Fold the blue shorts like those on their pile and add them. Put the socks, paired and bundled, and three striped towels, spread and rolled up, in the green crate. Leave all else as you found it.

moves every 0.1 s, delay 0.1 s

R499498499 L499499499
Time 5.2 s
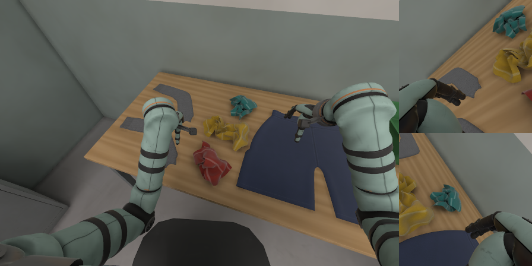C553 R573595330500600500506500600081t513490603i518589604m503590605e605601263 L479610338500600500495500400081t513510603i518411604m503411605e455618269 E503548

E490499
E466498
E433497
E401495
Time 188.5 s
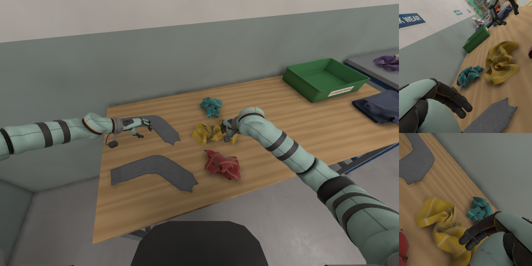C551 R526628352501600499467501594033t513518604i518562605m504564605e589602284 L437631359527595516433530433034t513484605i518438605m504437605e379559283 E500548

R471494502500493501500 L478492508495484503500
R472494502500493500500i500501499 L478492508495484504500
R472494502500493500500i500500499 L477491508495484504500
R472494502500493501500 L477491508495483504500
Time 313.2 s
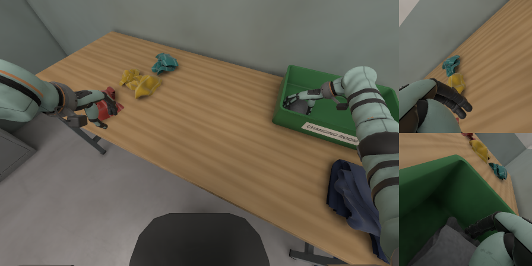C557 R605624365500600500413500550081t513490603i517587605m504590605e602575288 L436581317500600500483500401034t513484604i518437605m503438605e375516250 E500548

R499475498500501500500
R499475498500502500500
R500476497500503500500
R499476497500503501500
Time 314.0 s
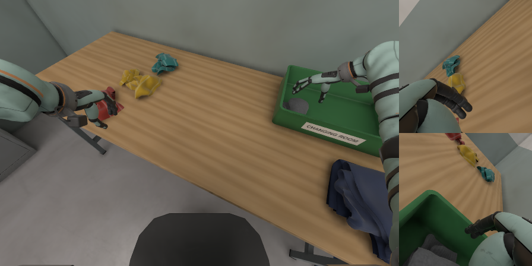C557 R605604364501600500417500556081t513490603i517587605m504590605e609571284 L436581317500600500483500401034t513484604i518437605m503438605e375516250 E500548

R492479491500510501500
R490481489500510500500
R488483488500509500500
R490487490500507501500
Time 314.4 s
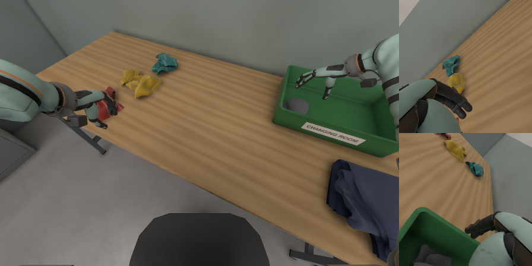C557 R601595360501600500426501568081t513490603i517587605m504590605e614571278 L436581317500600500483500401034t513484604i518437605m503438605e375516250 E500548

R493492492500504501500
R496496496
R499498498500501500500
hold
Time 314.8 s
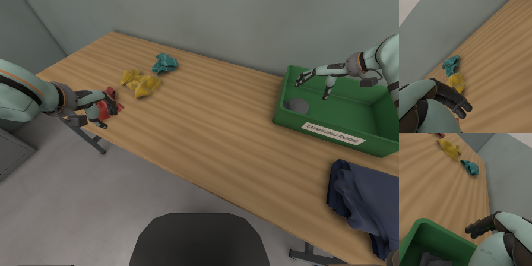C557 R599593358500600500430500572081t513490603i518588605m504590605e617571274 L436581317500600500483500401034t513484604i518437605m503438605e375516250 E500548

hold
hold
hold
hold
hold
hold
R499498499
hold
hold
R500498499
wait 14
R502500500501499501500t500506501i500498500m500498500
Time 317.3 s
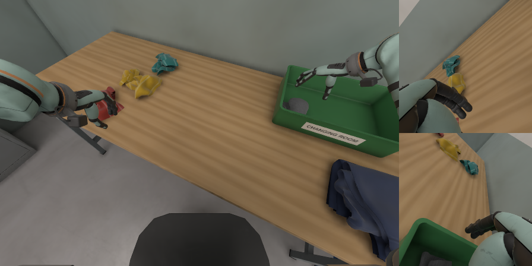C557 R599593358500600500431500572081t513490603i518588605m504590605e617571274 L436581317500600500483500401034t513484604i518437605m503438605e375516250 E500548

R505502501502498502500t500512501i500492500m500492500
R507504501502498503500t500516501i500488500m500487500
R509506502503497504500t500513500m500487500
R509507502503497504500t500512500i500490499m500487500
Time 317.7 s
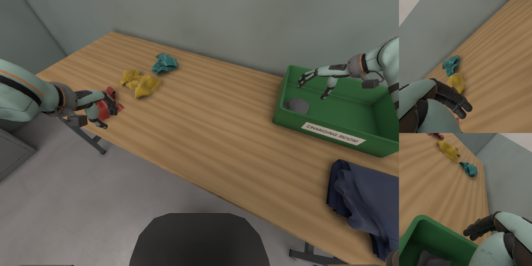C557 R601594359497600502429497570069t513500604i517579606m504583605e617572274 L436581317500600500483500401034t513484604i518437605m503438605e375516250 E500548

R509507502503498503500t500514500i500488500m500488500
R509507502504497503500t500515500i500487500m500488500
R509507501504497504500t500513500i500487500m500488500
R509508501504497504500t500510500i500488500m500488500
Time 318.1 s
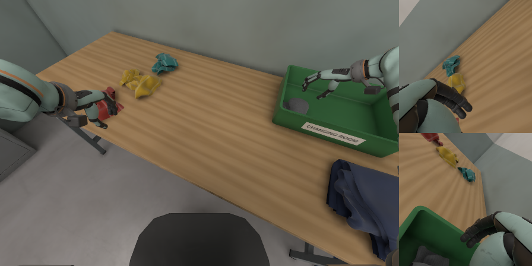C557 R605598360491599507426489566039t513516605i517566605m504567605e616574274 L436581317500600500483500401034t513484604i518437605m503438605e375516250 E500548

R508508502504497504500t500502500i500490500m500489500
R507508502503497504500t500503500i500496500m500495500
R507509501503497504500t500499500i501500500m500501500
R506509501504497504500t500506498i500497499m500499499
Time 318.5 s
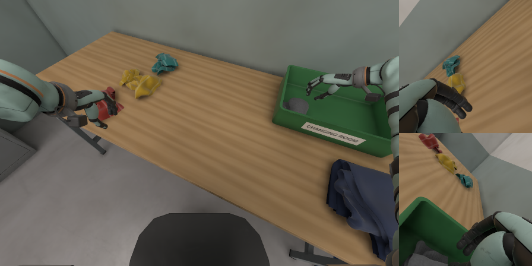C557 R608602362484598512424480562018t513523605i517554605m504555605e614576276 L436581317500600500483500401034t513484604i518437605m503438605e375516250 E500548

R506509501504497504500t500501500i500498500m500498500
R506509501504497504500t500504499m500498500
R505510501504497503500t501510497i500494498m500497499
R503510501t500500501i500500501m500499500
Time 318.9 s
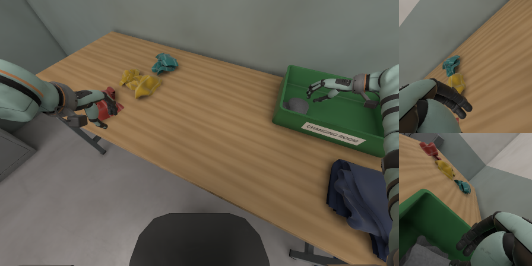C557 R611607363476596516423471557015t513526604i518552605m504554605e611576279 L436581317500600500483500401034t513484604i518437605m503438605e375516250 E500548

R503511501t500503499i500497499m500498499
R503510501500500500500t499495502i500503501m500500501
R502510500
R501510500t500496501
